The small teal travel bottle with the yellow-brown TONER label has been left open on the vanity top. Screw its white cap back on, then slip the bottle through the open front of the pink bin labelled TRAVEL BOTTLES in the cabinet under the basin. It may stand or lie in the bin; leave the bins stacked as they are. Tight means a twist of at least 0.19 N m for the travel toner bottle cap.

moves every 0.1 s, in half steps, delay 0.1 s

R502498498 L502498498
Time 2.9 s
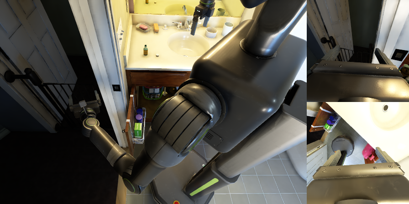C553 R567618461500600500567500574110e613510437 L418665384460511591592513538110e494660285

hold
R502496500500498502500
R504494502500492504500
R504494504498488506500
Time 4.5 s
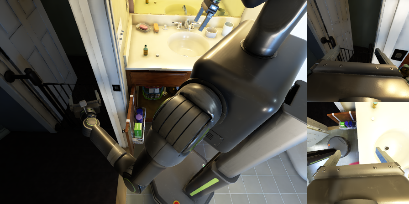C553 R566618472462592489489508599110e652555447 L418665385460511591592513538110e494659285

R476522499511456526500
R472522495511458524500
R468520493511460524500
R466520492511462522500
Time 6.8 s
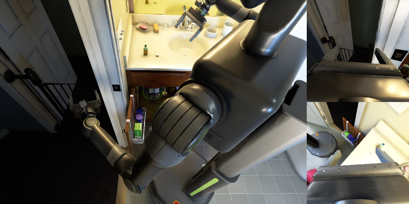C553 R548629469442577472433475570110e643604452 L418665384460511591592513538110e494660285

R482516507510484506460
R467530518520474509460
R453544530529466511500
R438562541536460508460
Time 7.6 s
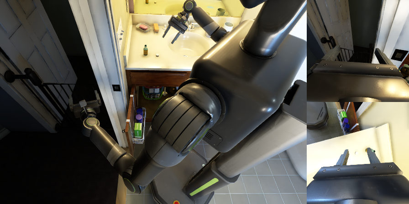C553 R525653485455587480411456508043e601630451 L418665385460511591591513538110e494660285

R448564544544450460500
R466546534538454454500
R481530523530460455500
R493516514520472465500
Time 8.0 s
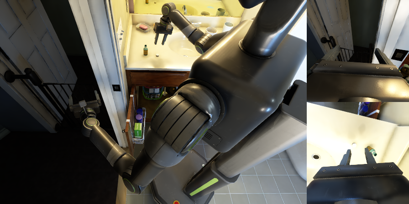C553 R516664493489599495406488467042e573630448 L418665384460511591591513538110e494660285

R500506508513484477500 L502498498
R504502506505494488500
R504500502502498496500
hold
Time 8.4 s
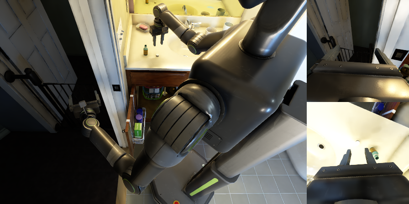C553 R515665495501600499409500460042e567629446 L418665384460511591592513538110e494660285

hold
hold
hold
R504498500
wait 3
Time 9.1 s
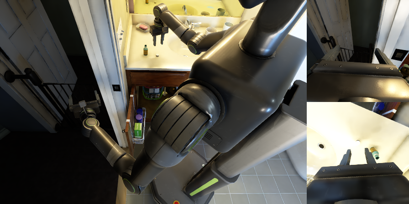C553 R516665495500600499409500460042e568629446 L418665384460511591592513538110e494660285

R502512498
R502528500
R502548500
R502560500502502500500
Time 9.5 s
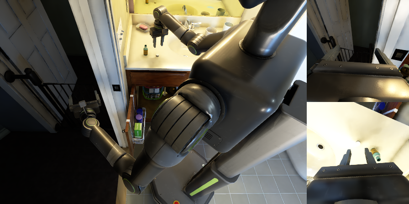C553 R516671495500600499408500460042e568630445 L418665384460511591592513538110e494660285

R502564500
R502556500
R502546498
R502534498
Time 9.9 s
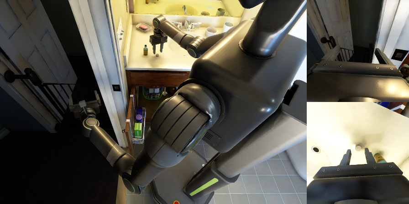C553 R516684495501600500408500461042e567632443 L418665384460511591592513538110e494660285

R502524498
R502514498
R504506498
hold
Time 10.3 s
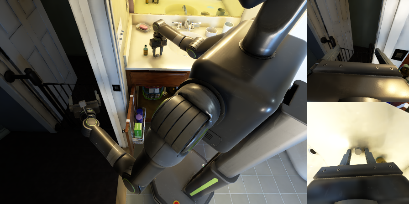C553 R516688495501600500408501460042e567633442 L418665384460511591592513538110e494660285

R502498498
hold
R502496498500500500474
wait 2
R502498498
hold
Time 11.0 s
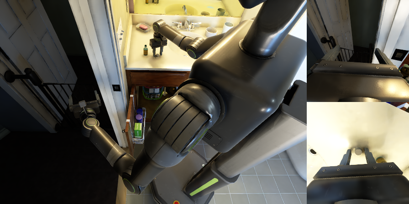C553 R516688495501600500408501460033e567633442 L418665384460511591592513538110e494660285

hold
hold
hold
R502496498500500502494
R500488498
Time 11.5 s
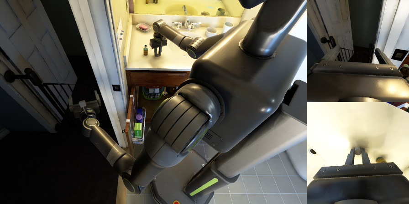C553 R516688495500600500408500460021e567633442 L418665384460511591592513538110e494660285

R500476498
R492454500
R482436501
R472426501
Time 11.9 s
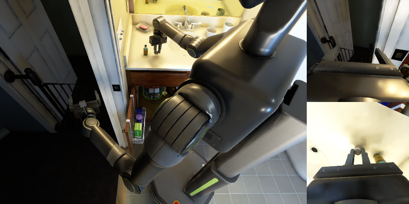C553 R514679496500600500408500460021e566631444 L418665384460511591592513538110e494660285

R466424502
R460438504
R454456504
R448478504
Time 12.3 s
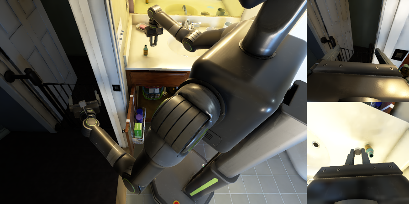C553 R505666497500600500408500461021e557622446 L418665384460511591591513538110e494660285

R446494504
R456502504
R474500501
R490500498
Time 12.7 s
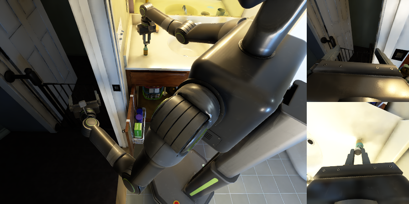C553 R495666499500600500408500460021e547612447 L417665384460511591592513538110e494660285

hold
hold
hold
hold
hold
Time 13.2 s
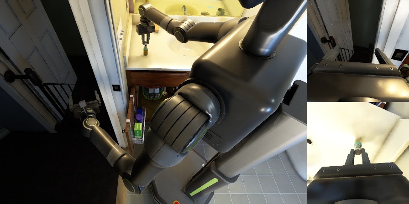C553 R494667499500600500408500460021e547611447 L418665384460511591592513538110e494660285

R504496496
R506496494
hold
hold
hold
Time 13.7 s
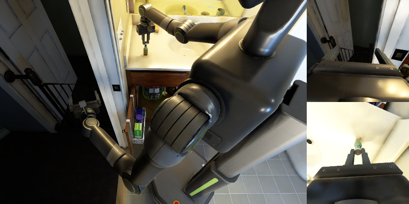C553 R494666498500600500408500460021e547612446 L418665384460511591592513538110e494660285

hold
R504500494
R504506494
R504512496
R504512498
R504510496
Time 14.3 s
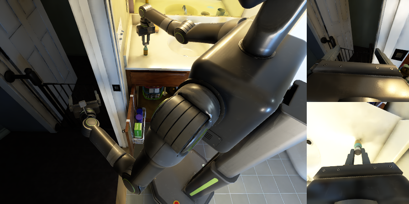C553 R494668498500600500408500460021e547612446 L418665384460511591592513538110e494660285

hold
hold
R504504496500516500500
R504504496498544500500
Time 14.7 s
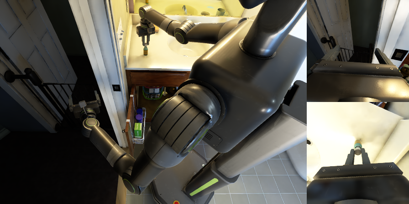C553 R494669498500600501408500462021e547612446 L418665384460511591592513538110e494660285

R506504496498570500500
R506504496498586500500
R504498498500592500500
R504498498500594500500
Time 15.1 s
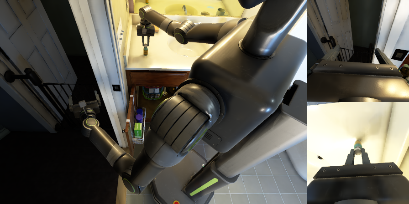C553 R494670498500600500401500515021e547612446 L417665384460511591592513538110e494660285

R504500496500594500500
R504500496500594500500
R504500496500594500500
R504502496500594500500
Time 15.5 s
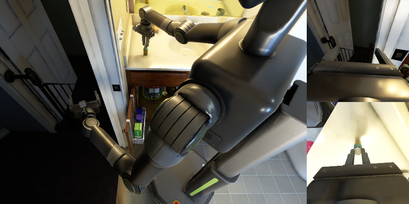C553 R494670498500600500435500576021e547612446 L418665384460511591592513538110e494660285

R504502496500596500500
R504500496498596500500
R504500496498594500500
R504502496500594500500
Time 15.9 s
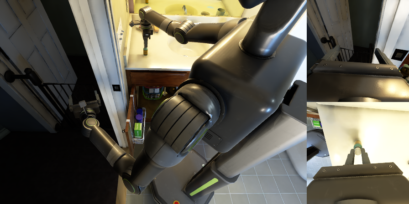C553 R494671498500600500493500600021e547612446 L418665384460511591592513538110e494660285

R504502496500594500500
R504504498500594500500
R504504498500594500500
R506502498500596500500
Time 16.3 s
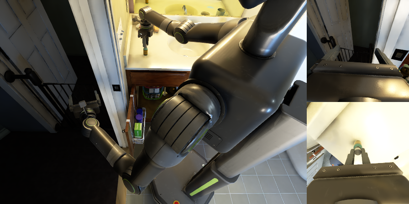C553 R494671498500600500567500574021e546612446 L418665384460511591592513538110e494660285

R506504498500596500500
R506504498500594500500
R506504498500594500500
R506502498500594500500
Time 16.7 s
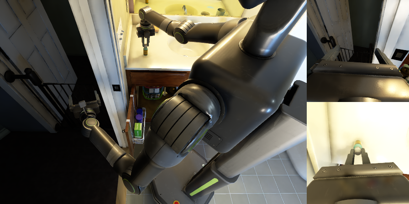C553 R494671498499600500599501512021e547612446 L417665384460511591592513538110e494660285

R506504498500596500500
R506504498500596500500
R506502498500594500500
R506502498500594500500
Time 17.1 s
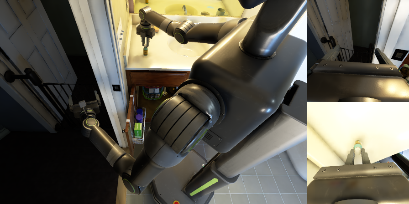C553 R494671498499600500582501443021e547612446 L417665384460511591592513538110e494660285

R506504498500594500500
R506504496500594500500
R506504496500594500500
R506504498498596500500
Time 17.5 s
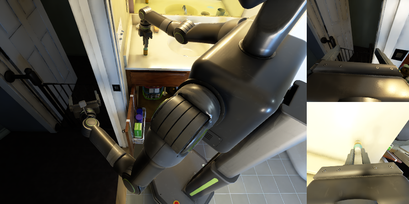C553 R494671498499600501525501403021e547612446 L418665384460511591592513538110e494660285

R506504498498592500500
R506504496500558500500
R506504496500522500500
hold
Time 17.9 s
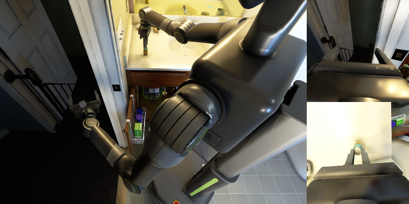C553 R494671498499600501473500404021e547612446 L418665384460511591592513538110e494660285

hold
R508490496 L508500504500502500460
R510478498 L514502507498506498460
R522460501500502496500 L525504511496512498460
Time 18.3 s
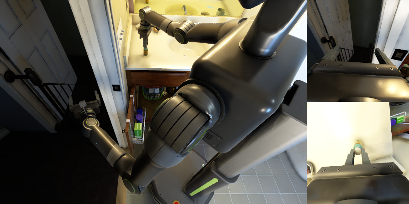C553 R495670498500600500472500404021e548613446 L418666385461511592592512537110e494660285

R536450498502506492500 L535506514494516496500
R537462476 L545510518492520494500
R530482451504502498500 L551514520490524494460
R515496429506502502500 L551516520490526494468
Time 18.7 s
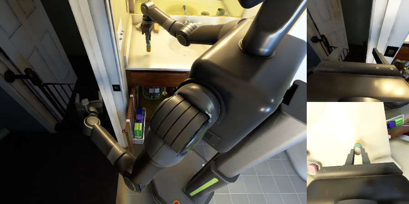C553 R501662495503600502469502405021e554622444 L426668388474517595596511524080e495660287

R500498418510500508500 L551516516490526494500
R486494413515498515500 L553516512490526494500
R478492407513496521500 L554516510488524493500
R475498399505484524500 L556516505488524493500
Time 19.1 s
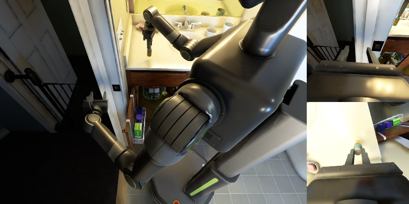C553 R500661478494599511469509405021e558638431 L437672392494526596600508504055e495661289

R475510391495470524500 L556516503486526493500
R481532387485454519500 L556518501486526493500
R491552388478442511500 L556518499486526493500
R495560392474438509500 L556518495486526493500
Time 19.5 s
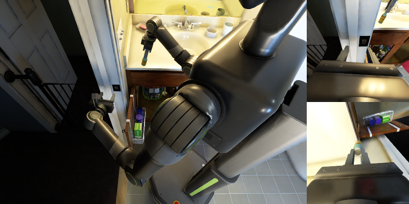C553 R495666454477597501494500400021e561649416 L450676393513535593599502485055e496661292

R495556396473438513500 L556516491484526493500
R493550396473440517500 L555516487482526493500
R493544396473442521500 L555516485482528493500
R491536398473446525500 L555516481482528493500
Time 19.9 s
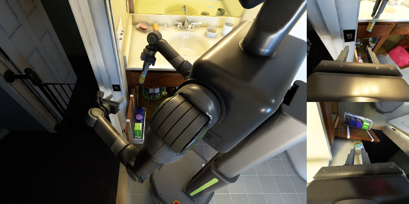C553 R493678431474592471540483410021e564654406 L461680391533545583594493466055e496661295

R491528398471450529500 L553516478482526493500
R493520400472454535500 L553514476482524493500
R494514404472460537500 L551514476480524493500
R496506418476468533500 L549518482482522493500
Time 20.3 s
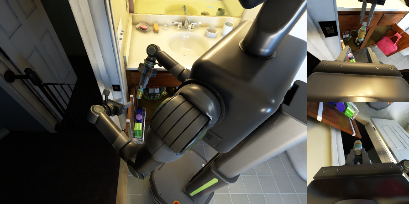C553 R490684409469576442574481436021e566657397 L473684386550554568585482451055e498661298

R497500436479476529500 L546520492486518495500
R498500458487484519500 L540524508492510496500
R499498476493492512500 L535526522
R501498488 L529526525
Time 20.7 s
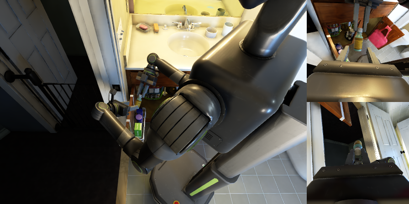C553 R489685397467562428586489451021e567658393 L482689386559557557579475444055e503662304

L525520521
R502498500500500500500 L517514513
L510508508
L506502504
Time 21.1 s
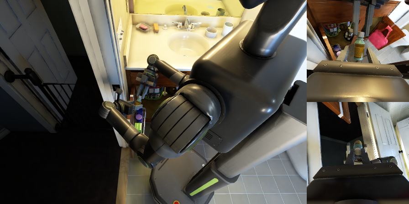C553 R489685396467560428587490451021e567658392 L486693390559557557579475444055e506662307

hold
hold
hold
hold
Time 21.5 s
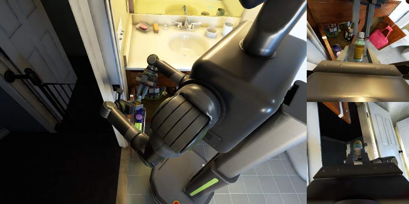C553 R489685396467560428587490451021e567658392 L487693390559557557579475444055e507662307

hold
R500500500
hold
R502498500
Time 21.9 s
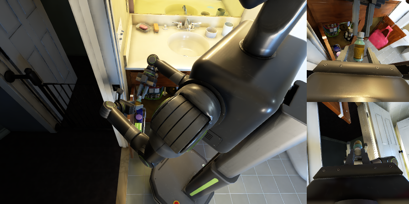C553 R489685396467560428587490451021e567658393 L487693390559557557579475444055e507662307

hold
hold
hold
L504498498500502500471
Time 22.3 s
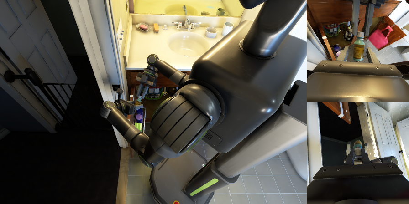C553 R489685396467560428587490451021e567658393 L487693390559557557579475444055e507662307

L506496496
hold
hold
hold
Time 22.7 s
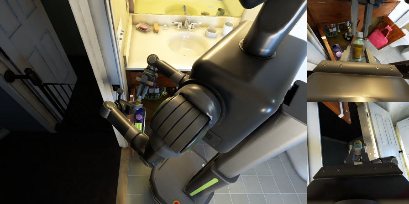C553 R489685396467560428587490451021e567658393 L487693390560557556578475443030e507662307

hold
hold
L502500500500500500496
hold
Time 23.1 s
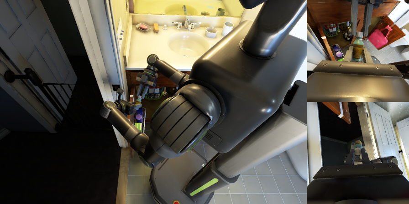C553 R489685396467560428587489451021e567658393 L487693390560557556578475443029e507662307

hold
R502498500496506492500
R502498500491514484500
R502498500491516482500
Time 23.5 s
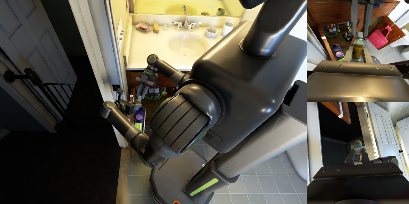C553 R489685396467560427585485449021e567658393 L487693390560557556578474443029e507662307

R502498498491516482500
R502498498491516480500 L502498498
R502498498491516480500
R502498500491516482500
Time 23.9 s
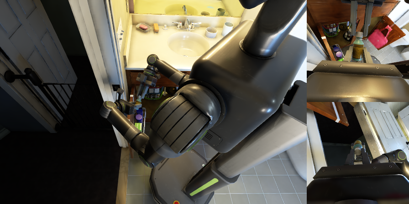C553 R489685396467560427574469441021e566658393 L487693390560557556578475443029e507662307

R502498500491516482500
R502498500491516482500
R502498500491516482500
R502498500491516482500
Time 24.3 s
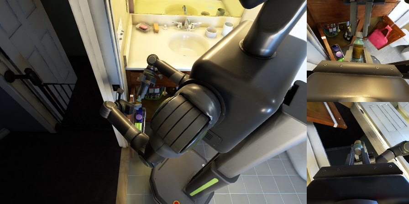C553 R489685396467560427562456435021e567658393 L487693390560557556578475443029e507662307

R502498500491516482500
R502498500491516480500
R502498500491516480500
R502498498491516482500
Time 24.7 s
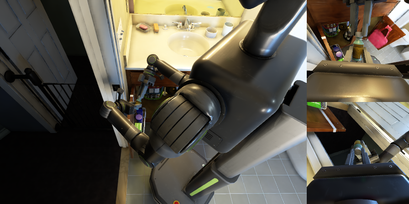C553 R489685396467560427546443432021e566657393 L487693390560557556578474443029e507662307

R502498498491516482500
R502498500491516482500
R502498500491516482500
R502498500491516480500
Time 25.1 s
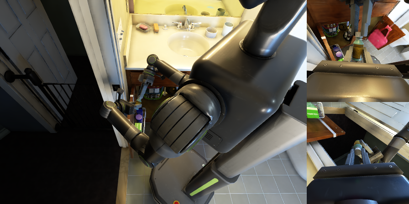C553 R489685396467560427529433432021e567658393 L487693390560557556578474443029e507662307

R502498500491516480500
R502498500491518480500
R502498500502496506500 L502498500500500500500
hold
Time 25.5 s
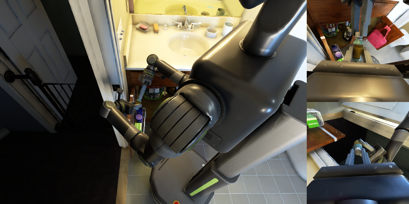C553 R489685396466560427515427433021e567658393 L487693390561557555577473442029e506662308

R502498498502496504500
hold
hold
R502498498496508490500
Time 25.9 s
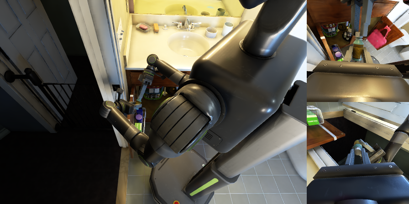C553 R489685396467560427521430432020e566657393 L487693390561557555577473443029e506662308

R502498498491516480500
R502500498491516478500
R502500500491516480500
R502498500493512486500
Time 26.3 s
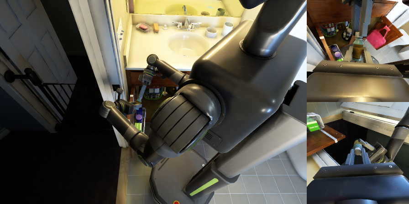C553 R489685396467560427507425435021e566657393 L487693389562556554576472442029e505662308

hold
R502498498498504496500
hold
hold
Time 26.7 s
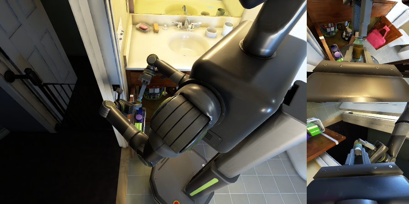C553 R489685396467560427502423436021e566657393 L487693390562556554576472442029e505662308

L500500500502498504536
hold
hold
R502498498498502496500
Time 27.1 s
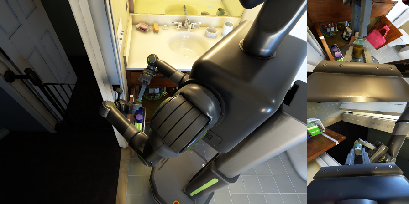C553 R489685396467560428502423436020e566658393 L487693390562556554576472442029e505662308

hold
R502498500
R502498500500500502500
hold
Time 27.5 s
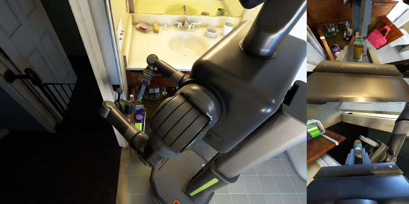C553 R489685396467560427500423436020e566657393 L487693390561557555577473442065e506662308

R504500500500498502500 L502498498
L500494494
R502500500502500502500 L493490488
R502502504506500506500 L483482479
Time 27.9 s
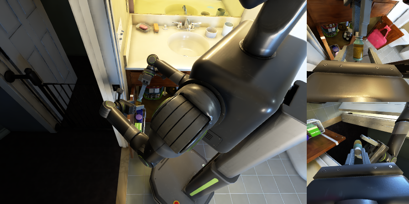C553 R489685396467560427501423436020e567658393 L487692389561557555577473442065e505662307

R506506510513498511500 L474472467
R511512524523498521500 L486474447500504500500
R516518533535496528500 L503482430502508498500
R524520545548494536500 L516486421502510498500
